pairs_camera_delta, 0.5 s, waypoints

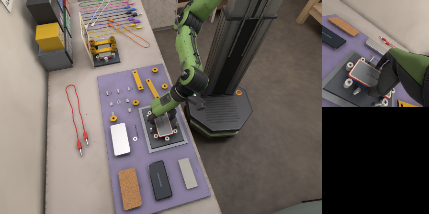R 4 52 754, -2 53 85, -97 21 -15, 36, tips 14 11 124, 15 81 125, 7 45 63, -10 43 56. Base. Camera 728, 1 -51 -86

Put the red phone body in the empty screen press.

position x=+0 y=+2 z=+3 rotation rx=+0.0 ry=-0.1 rz=+0.1 grip=-15 thumb thumb_x=+0 thumb_y=+11 thumb_z=-1 index index_x=+1 index_y=-11 index_z=-1 middle middle_x=+0 middle_y=+0 middle_z=+0 ring ring_x=+0 ring_y=+0 ring_z=+0 | base forward=+0 left=+0 turn_left=+0.0
